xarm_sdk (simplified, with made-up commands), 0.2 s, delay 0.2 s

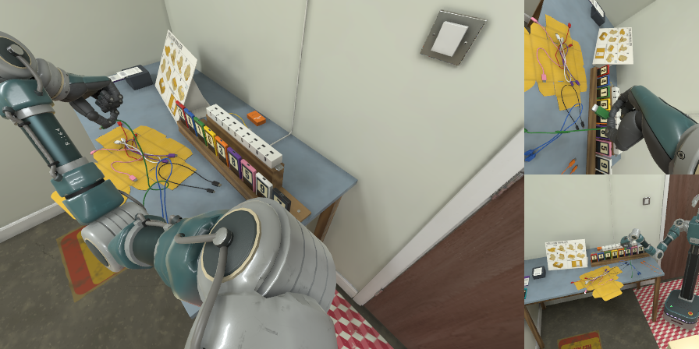R 441 -523 1133, -39 -8 -92, 19 -98 0, 0, tips 17 38 107, 19 52 109, 6 45 63, -10 43 56, -22 42 51. Base. Head -85 48. Camera 61 -84 1471, 6 -67 -74, -100 -9 0
arm.set_servo_cartesian([441.2, -522.7, 1132.9, 179.9, 23.6, 10.9])
arm.set_gripper_position(0)
arm.move_thumb(17.5, 38.4, 106.7)
arm.move_index(19.2, 51.6, 108.5)
arm.move_middle(6.5, 44.8, 63.1)
arm.move_ring(-10.0, 43.2, 56.1)
arm.move_little(-22.0, 41.7, 51.1)
base.move(0.0, 0.0, 0.0)
head.move(-84.9, 47.8)

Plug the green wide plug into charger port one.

arm.set_servo_cartesian([445.5, -540.7, 1244.8, 179.8, 40.3, 22.7])
arm.set_gripper_position(1)
arm.move_thumb(20.5, 58.4, 92.7)
arm.move_index(23.2, 32.6, 92.6)
arm.move_middle(6.5, 44.8, 64.1)
arm.move_ring(-10.0, 43.2, 57.1)
arm.move_little(-21.0, 41.7, 52.1)
base.move(0.2, 0.0, 0.0)
